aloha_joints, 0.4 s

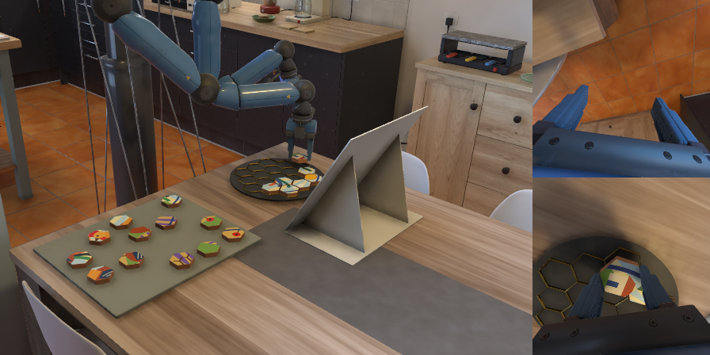R joints -48 38 54 0 -93 115, 465 211 798, 0 0 -100, 92 39 0, 53. L joints 52 -9 132 0 -110 0, 276 467 863, 14 17 -97, -79 62 0, 94. Torso joints 640. Base. Camera 1376 -1329 1568, -51 75 -43, 82 57 3
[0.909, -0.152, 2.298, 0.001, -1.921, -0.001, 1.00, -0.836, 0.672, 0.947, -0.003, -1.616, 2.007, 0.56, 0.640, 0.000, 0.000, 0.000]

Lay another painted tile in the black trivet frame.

[0.910, -0.152, 2.298, 0.002, -1.921, -0.002, 1.00, -0.838, 0.685, 0.918, 0.002, -1.597, 2.029, 0.46, 0.640, 0.000, 0.000, 0.000]
